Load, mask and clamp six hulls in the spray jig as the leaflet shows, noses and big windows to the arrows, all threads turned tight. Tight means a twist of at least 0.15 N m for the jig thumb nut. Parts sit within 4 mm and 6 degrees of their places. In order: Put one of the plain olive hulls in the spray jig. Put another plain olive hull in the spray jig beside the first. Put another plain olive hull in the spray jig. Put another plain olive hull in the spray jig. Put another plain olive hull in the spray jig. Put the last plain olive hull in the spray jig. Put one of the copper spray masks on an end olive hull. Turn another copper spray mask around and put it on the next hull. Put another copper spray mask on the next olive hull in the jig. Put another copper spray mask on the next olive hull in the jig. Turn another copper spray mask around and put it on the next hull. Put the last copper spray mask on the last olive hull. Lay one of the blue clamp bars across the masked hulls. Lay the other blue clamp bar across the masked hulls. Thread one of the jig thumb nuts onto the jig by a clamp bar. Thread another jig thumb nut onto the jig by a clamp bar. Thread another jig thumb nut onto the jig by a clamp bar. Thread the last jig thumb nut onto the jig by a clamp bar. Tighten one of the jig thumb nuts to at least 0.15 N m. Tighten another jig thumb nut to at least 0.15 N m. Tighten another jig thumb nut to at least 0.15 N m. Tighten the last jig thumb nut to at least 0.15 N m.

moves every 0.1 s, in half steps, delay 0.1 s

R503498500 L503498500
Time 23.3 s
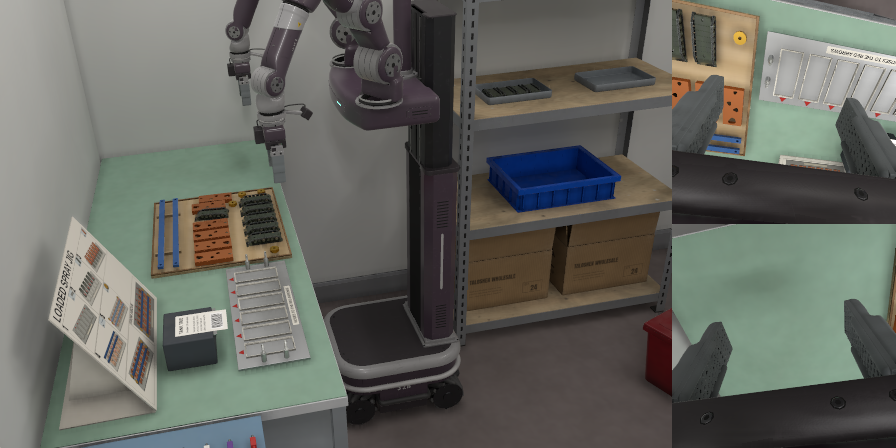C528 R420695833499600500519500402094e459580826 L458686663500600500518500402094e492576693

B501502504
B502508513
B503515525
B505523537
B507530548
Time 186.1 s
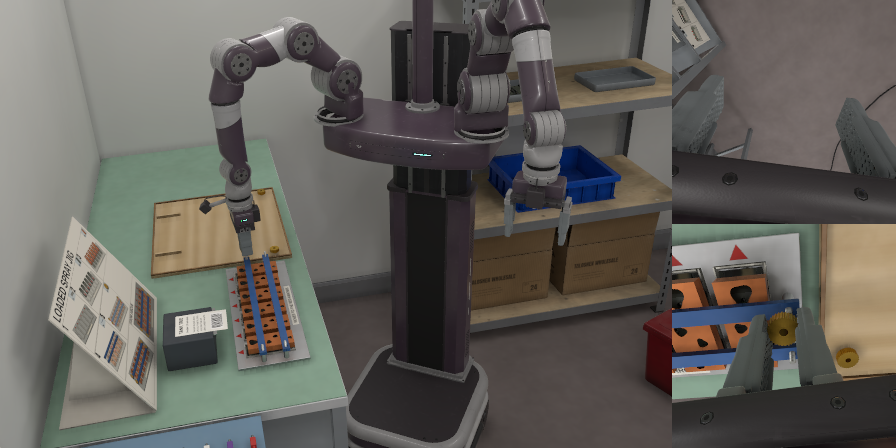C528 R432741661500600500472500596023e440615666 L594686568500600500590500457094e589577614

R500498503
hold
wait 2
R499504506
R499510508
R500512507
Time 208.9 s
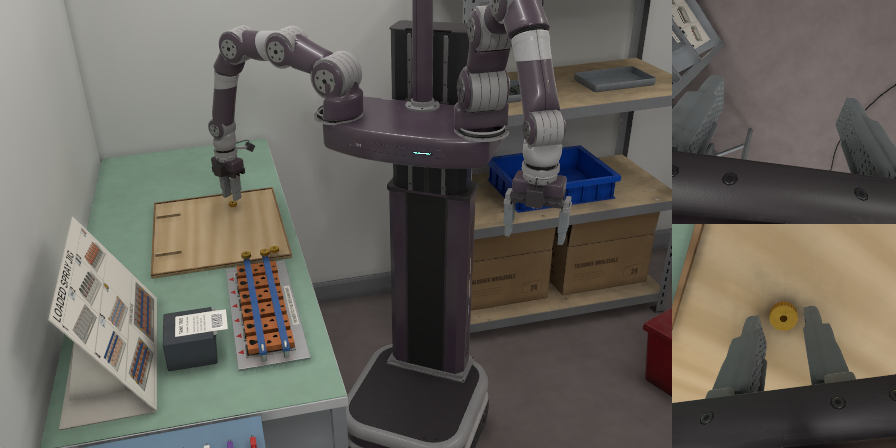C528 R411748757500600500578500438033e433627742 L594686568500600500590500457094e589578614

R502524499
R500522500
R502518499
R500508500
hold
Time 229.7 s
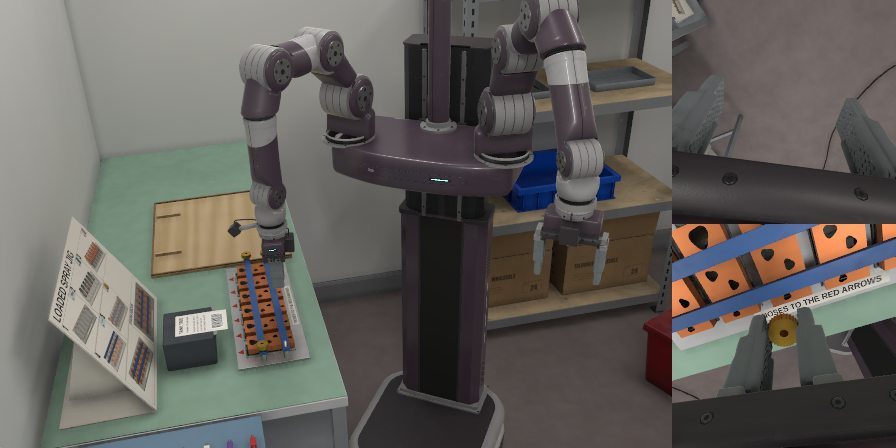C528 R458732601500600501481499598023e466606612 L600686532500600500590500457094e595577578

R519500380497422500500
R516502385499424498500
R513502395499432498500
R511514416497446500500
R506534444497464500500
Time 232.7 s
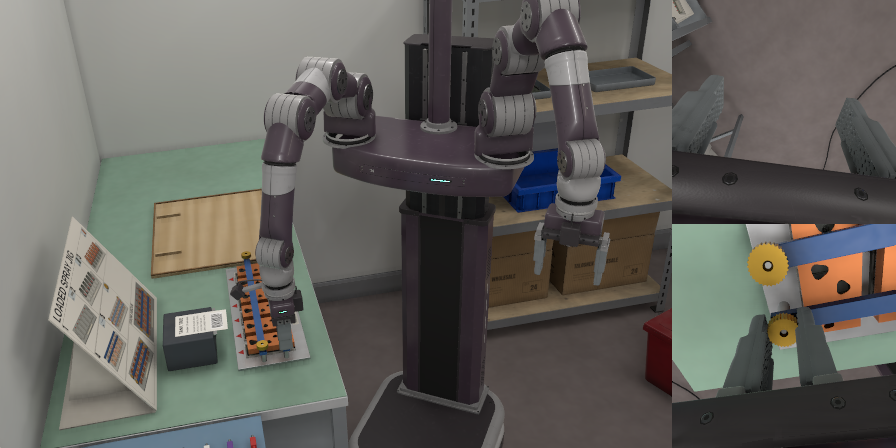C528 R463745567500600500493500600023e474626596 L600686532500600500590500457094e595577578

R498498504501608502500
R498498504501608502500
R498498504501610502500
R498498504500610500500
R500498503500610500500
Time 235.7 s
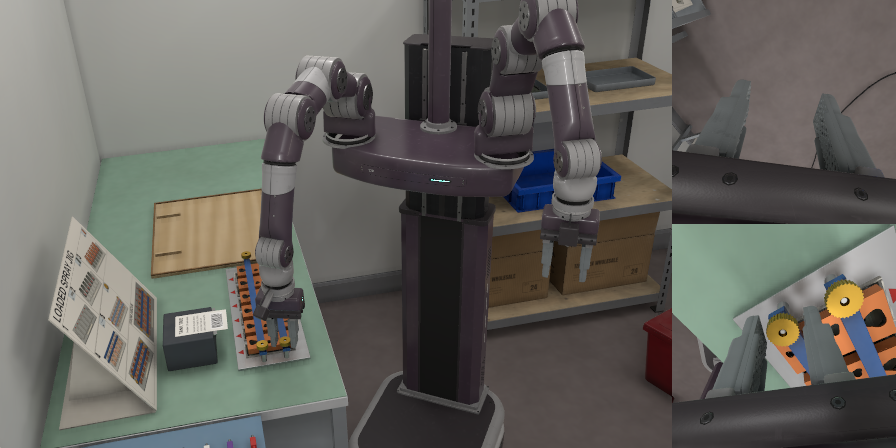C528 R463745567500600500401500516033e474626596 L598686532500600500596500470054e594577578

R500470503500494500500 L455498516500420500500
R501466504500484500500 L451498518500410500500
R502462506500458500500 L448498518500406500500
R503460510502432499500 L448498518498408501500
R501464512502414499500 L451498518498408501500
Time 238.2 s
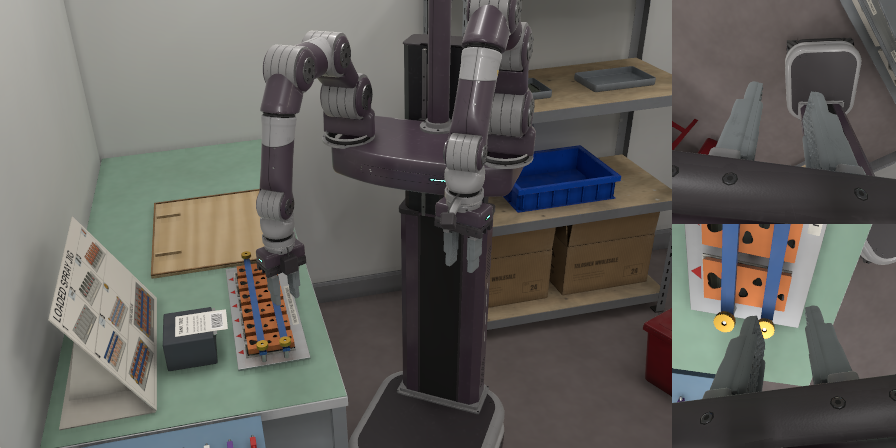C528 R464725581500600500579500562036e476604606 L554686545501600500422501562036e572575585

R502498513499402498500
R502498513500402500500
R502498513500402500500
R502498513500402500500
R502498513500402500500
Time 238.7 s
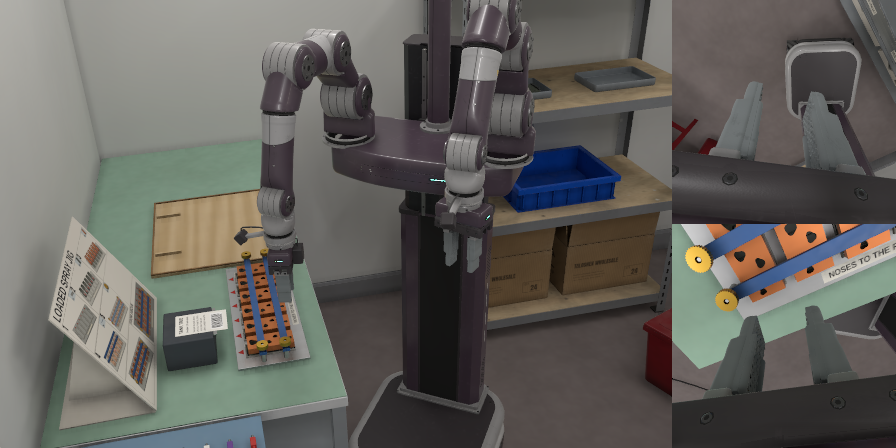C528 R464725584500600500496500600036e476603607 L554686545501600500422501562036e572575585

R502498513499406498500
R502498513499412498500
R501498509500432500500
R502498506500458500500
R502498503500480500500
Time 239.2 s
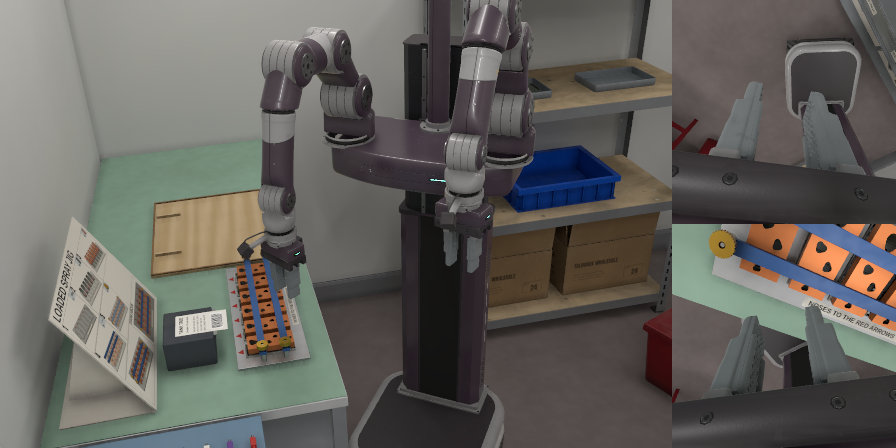C528 R465725587500600501428500569036e475602608 L554686545501600500422501562036e572575585

hold
hold
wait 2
L502496503
hold
L502498503
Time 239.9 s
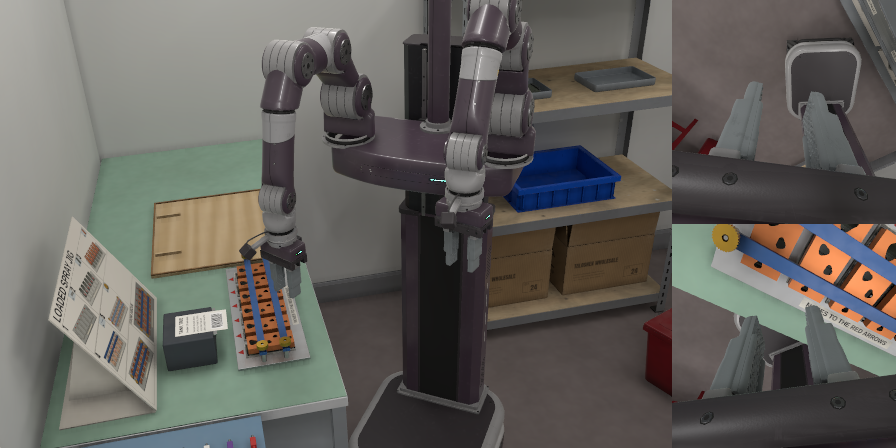C528 R465725587500600501424500565036e475602608 L554686545501600500422501562036e572575585

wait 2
B500500499
B501501490
B503504474
B505506457
B506507445
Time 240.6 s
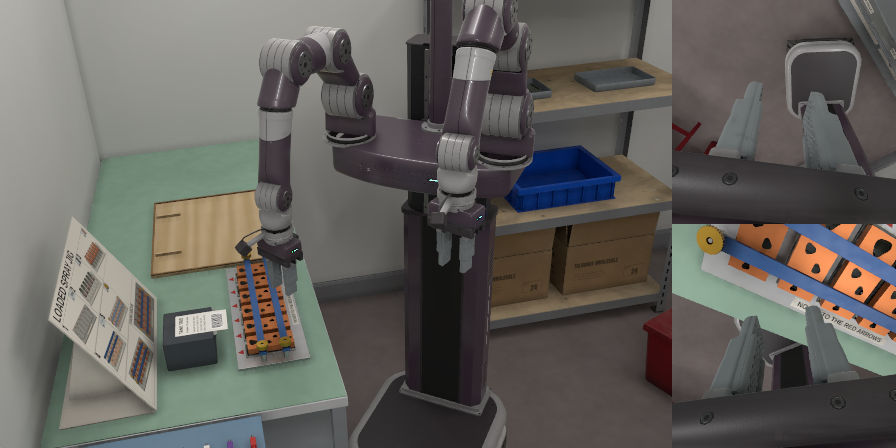C528 R462724591500600501428500569036e474602610 L549686545501600500425501566036e570575584

B506508440
B506508442
B505507450
B503505464
B502502481
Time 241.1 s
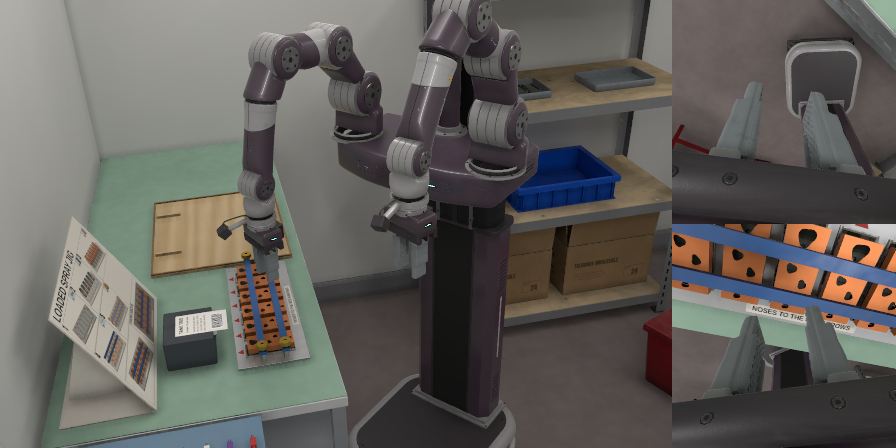C528 R452725606501600501444500583036e468602623 L527686543501600500441501580036e556575577

B501501491
B501502487
B503504475
B505505462
B506506451
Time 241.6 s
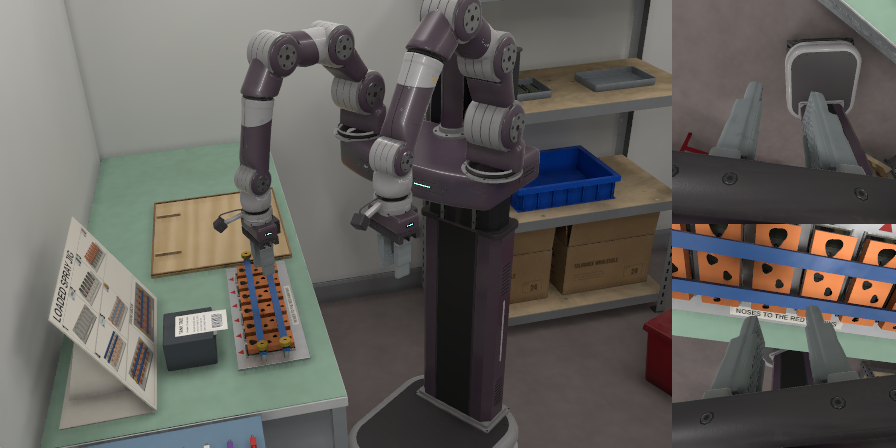C528 R449724613500600500450500587036e466602628 L520686544500600500447501585036e551575576

B507508441
B507509434
B508509429
B509509427
B509510426
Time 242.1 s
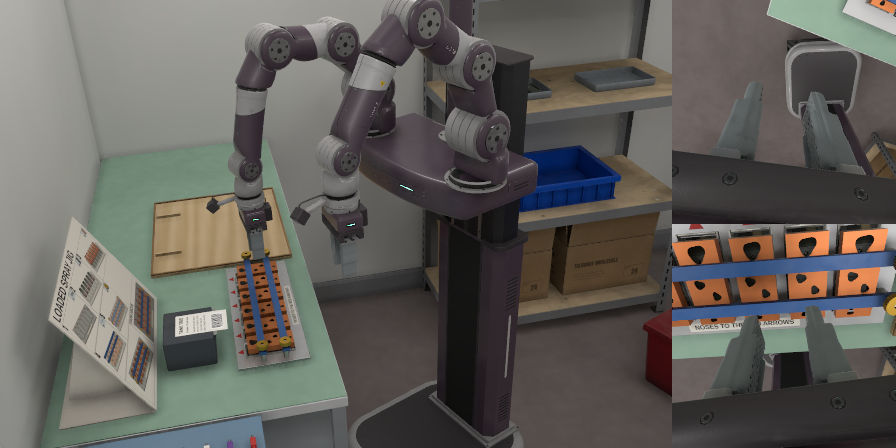C528 R443724636501600500476500597036e464602647 L492686551500600500472501596036e530575573

B508510427
B508509431
B508508437
B507507444
B505506454
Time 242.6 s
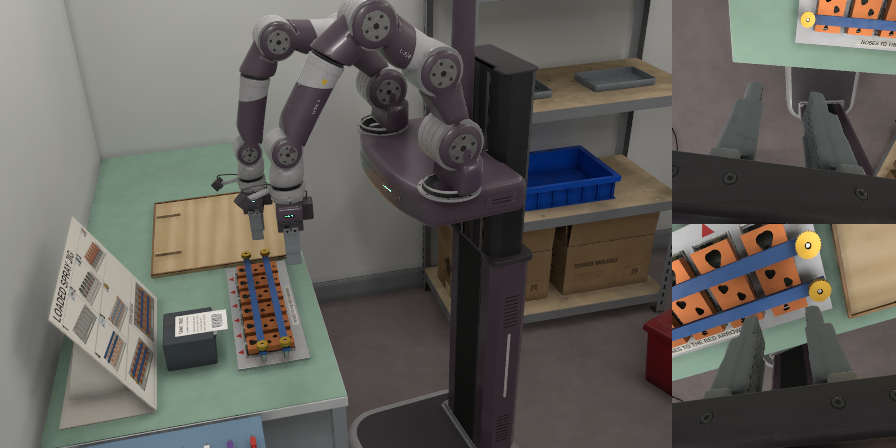C528 R443725656501600500499500600036e465602661 L471686562500600499495501600036e514575575

B504504465
B502503477
B501502490
hold
hold
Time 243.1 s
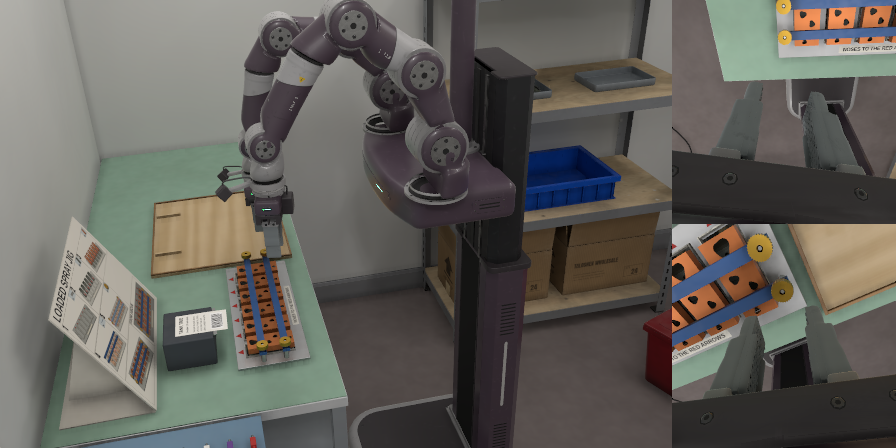C528 R444724665501600500508500600036e467602669 L463686568500600499504501600036e506575577

hold
hold
R501514502 L503512500
R500530500 L503530500
R500552500 L500556500
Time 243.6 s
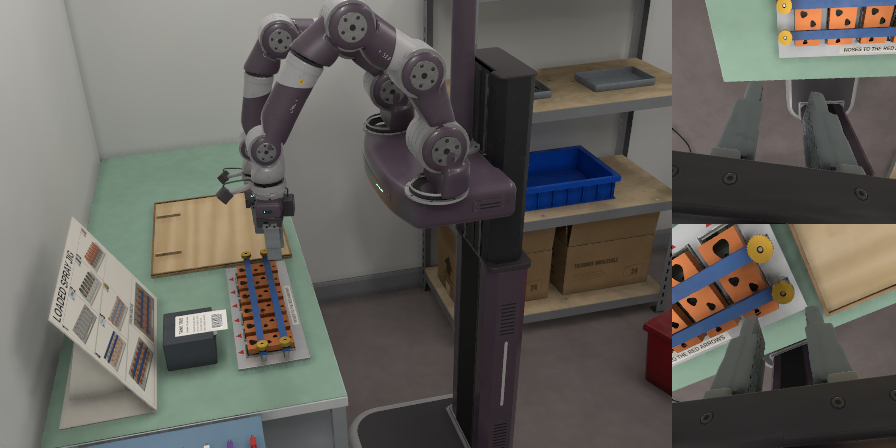C528 R444727665501600500508500600036e467603668 L463688568500600499504501600036e505576577

R500566500 L500582500
R500558500 L501604502
R502538499500500503500 L501618502
R503518500 L503622500
L504620502
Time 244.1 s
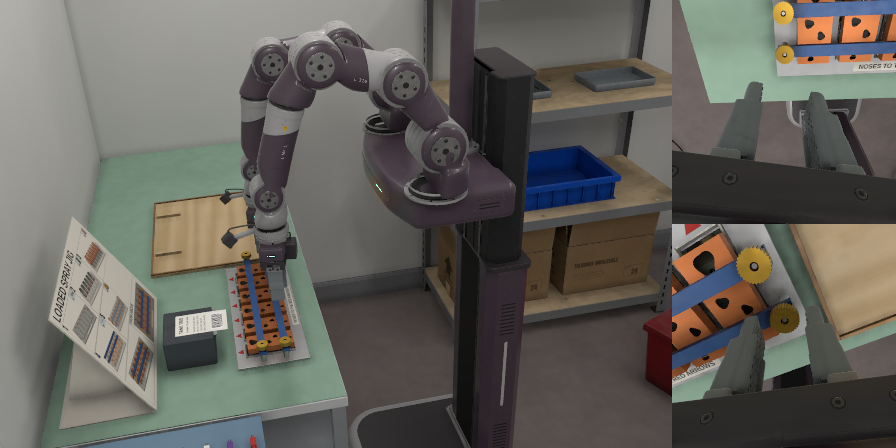C528 R444741665500600500508500600036e462616668 L462715568501600500504500600036e491591574

L504606502
L503588500
L503562500
L503538500
L500516500
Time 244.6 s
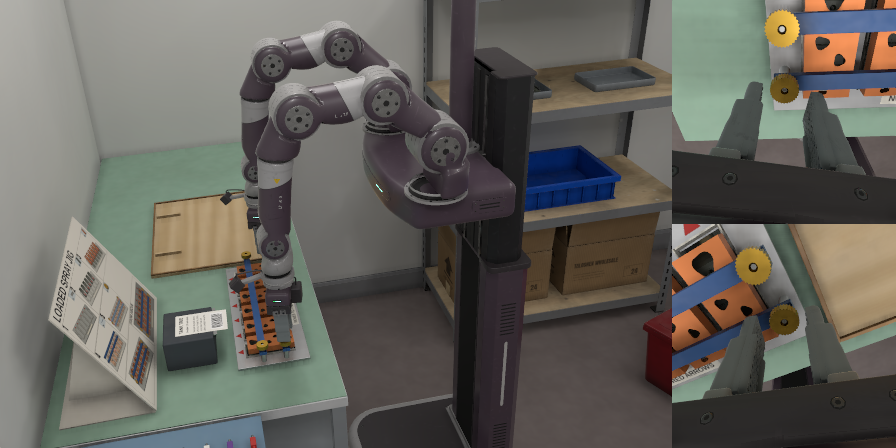C528 R443741665500600500508500600036e461616668 L463740568501600500504500600036e480614572

hold
hold
R502508499 L501508502
R502520499 L501518502
R503524500 L501522502
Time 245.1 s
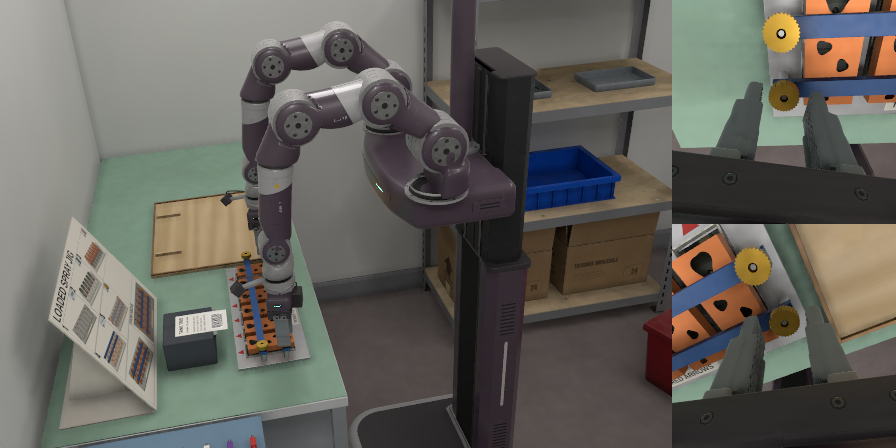C528 R444743665500600500508500600036e461617667 L463742568500600500504500600036e479617572

R503520500 L500520500501498502500
R503510500 L503512500
R503502500 L503502500500500500500
hold
hold
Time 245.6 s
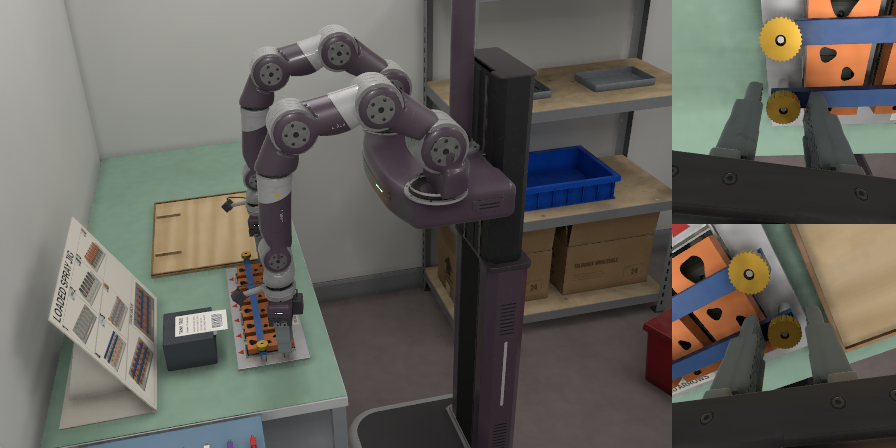C528 R444746665500600500508500600036e460621667 L463746569500600500504500600036e478621571

R502498499500500500480 L500498500500500500480
hold
hold
hold
R500498500500508500500 L503498500500508500500
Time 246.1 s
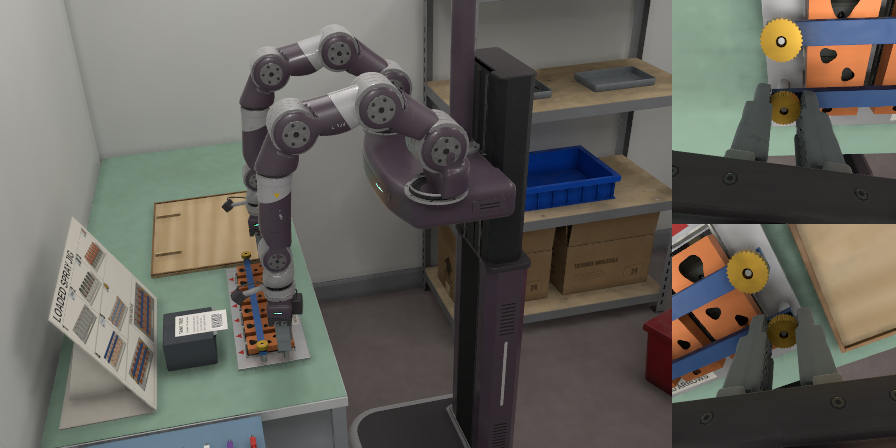C528 R444746665500600500508500600023e460621667 L462746568500600500504500600023e478621571

R500498500500546500490 L501498502500546500500
R500498500500588500500 L501498502500586500490
R500498500501604502500 L501498502500604500500
R500498500501606502500 L503498500501608502500
R500498500500608500500 L503498500501608502500
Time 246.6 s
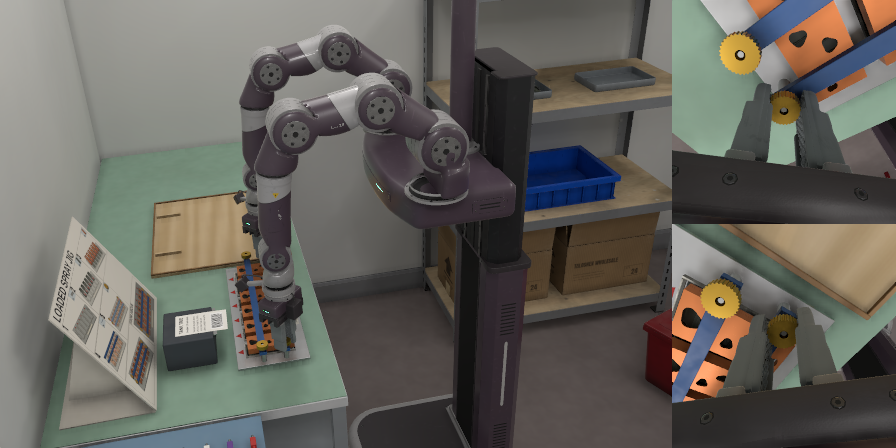C528 R444746665500600500567500574023e460621667 L462746568500600500564500577023e477621571

R500498500500608500500 L503498500500608500500
R500498500500608500500 L503498500500608500500
R500498500502608499500e499502498 L503498500500608500500
R503498500502608499500 L503498500500608500500
R503498500500608500500 L503498500500608500500
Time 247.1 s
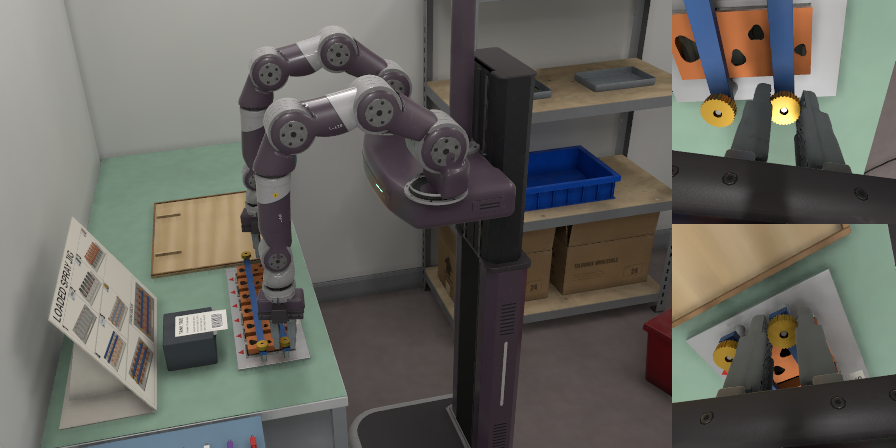C528 R444746665500600500598500480023e460621667 L462746568500600500599500485023e476621571

R503498500500608500500 L503498500500608500500
R503498500502606499500e504502499 L503498500500608500500
R503498500502606499500 L503498500502608499500
R503498500501608502500 L503498500502608499500
R503498500501608502500 L503498500502606499500
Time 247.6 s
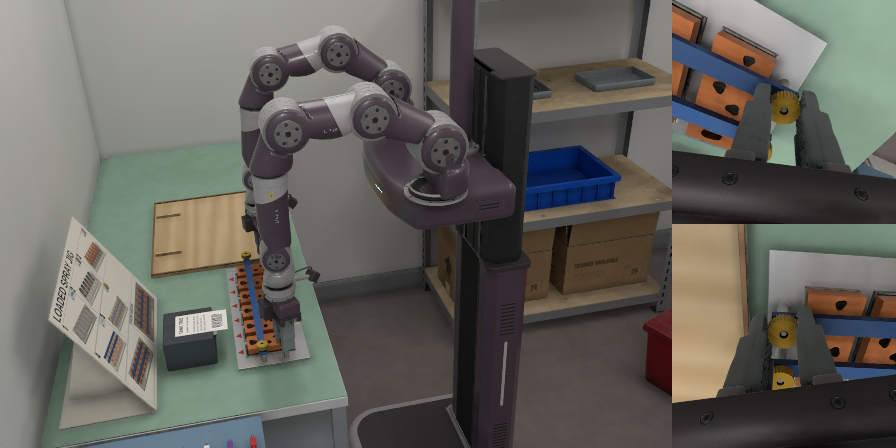C528 R444746665500600500533500406023e460621667 L462746568500600500537500407023e474620571

R502498499500608500500 L503498500500606500500
R503498498502608499500e502502499 L503498500500608500500
R503498498502608499500 L503498500500608500500
R503498498500608500500 L503498500500606500500
R503498498501608502500 L503498500500606500500e502500503
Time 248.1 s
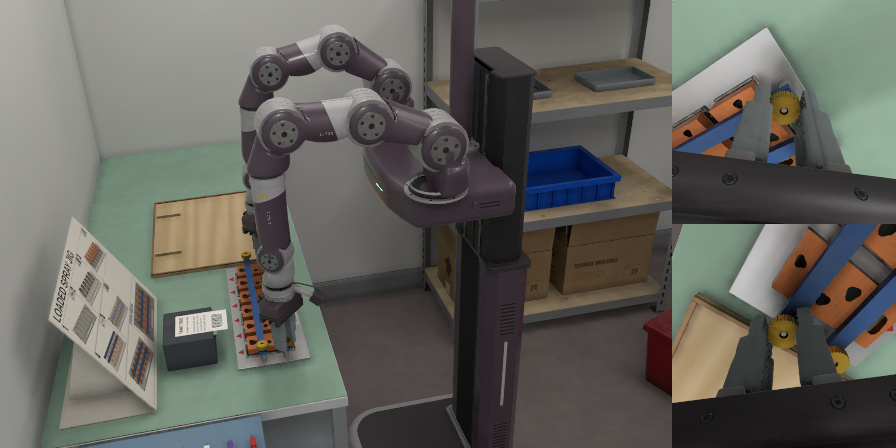C528 R444746665500600500435500424023e460621667 L462746568500600499439499421023e472620570

R503498498501608502500 L503498500500608500500e502500503
R503496498500608500500 L503498500500608500500e500502503
R503496498500608500500 L503498500500606500500e498502501
R502496499500608500500 L503498500502606499500
R502496499500608500500e506502501 L503498500502606499500e497500500
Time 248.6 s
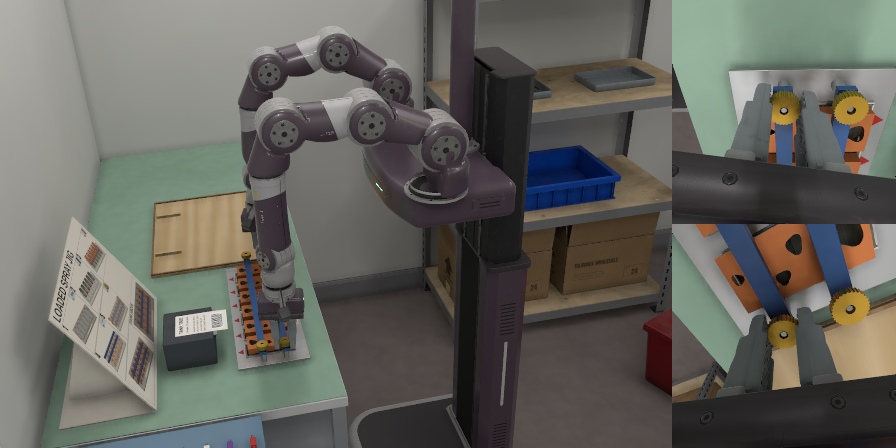C528 R444747665500600500404500527023e459621667 L462746568500600499403500523023e472620570

R502496499500608500500 L503498500500606500500e500498500
R500496497500606500500 L503498500500606500500e501500502
R500496497501600502500 L503498500501600502500e500500500
R500496497501562502500 L503498500501562502500e500500500
R502496499500520500500 Le532504507
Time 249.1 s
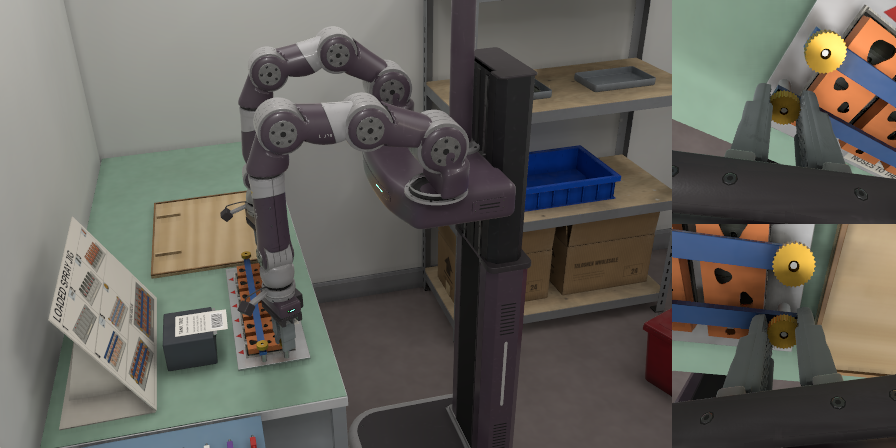C528 R444747665500600500457500590023e459621667 L462746568500600499454501589023e472620570

Le530506508
R502496499500500500500 Le530506508
Le530506508
Le530506508
L503498500500500500500
hold
R502496499500492500510 L503498500500492500510
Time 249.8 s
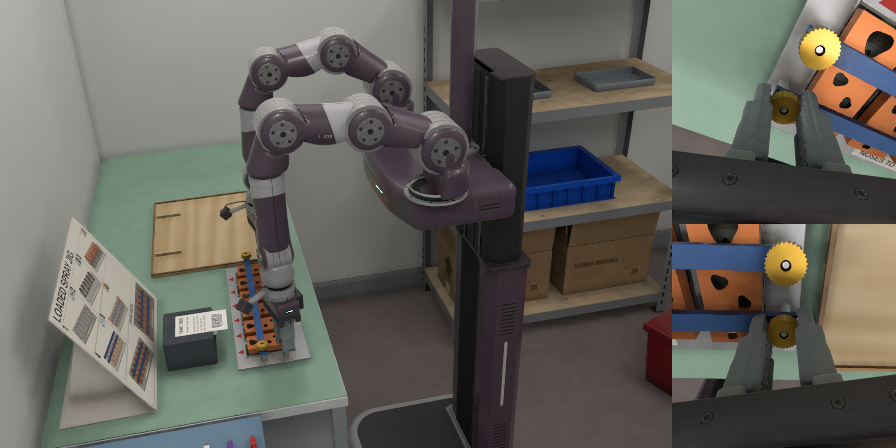C528 R444747665500600500461500592023e459621667 L462746568500600499456501590023e472620570

R502496499500454500500 L501498502500454500500
R502496499500412500500 L503498500500414500500
R502500499498394501500 L503498500500396500500
R501500502497392500500 L506500501500392500500
R501498502499392498500 L504500499498392501500
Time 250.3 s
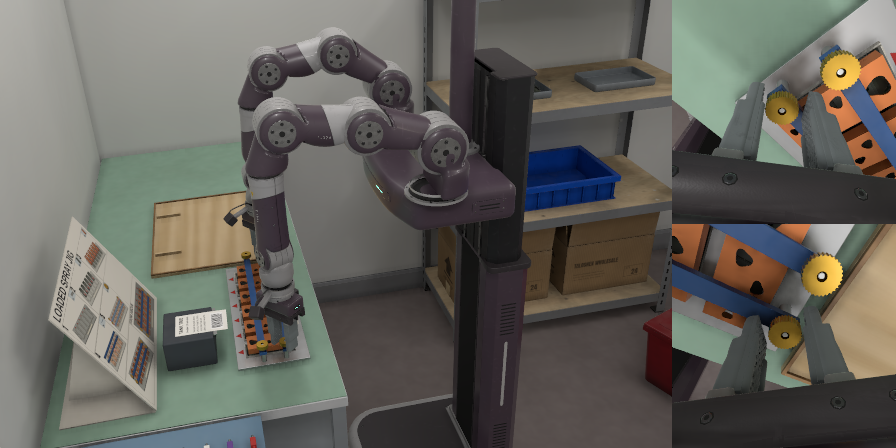C528 R444746664500600500418500558033e459621667 L462746568500600500416500554033e471620570

R500498500500392500500e506502501 L503498500498394501500e500502500
R504498499500392500500 L504498502498394501500
R503498500498392501500 L506498501500394500500
R501498502497392500500 L504498499501394502500
R503498500499392498500 L504500499500394500500
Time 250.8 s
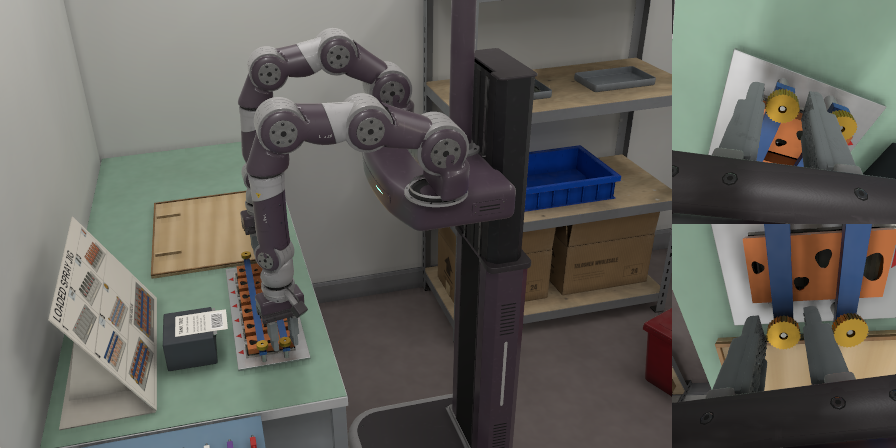C528 R444746664500600500409500459033e459621667 L462746568500600499411500455033e472620570

R502498499500392500500e506502501 L504500499500394500500e497502500
R503500500500392500500 L503500500498394501500
R501498502500392500500 L506498501498392501500
R503498500499394498500 L506498501498392501500
R502498499499394498500 L504500499498394501500
